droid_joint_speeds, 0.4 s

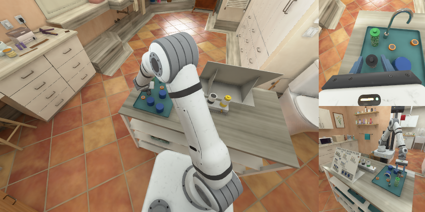R joints -47 39 105 -89 25 -61, 568 409 941, 66 10 -74, 16 -99 1, 53. Torso joints 529. Camera -6 169 1551, 56 15 -81, 26 -96 0

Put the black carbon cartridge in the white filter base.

[0.00, 0.01, 0.00, -0.01, 0.00, 0.01, 0.72, 0.000]
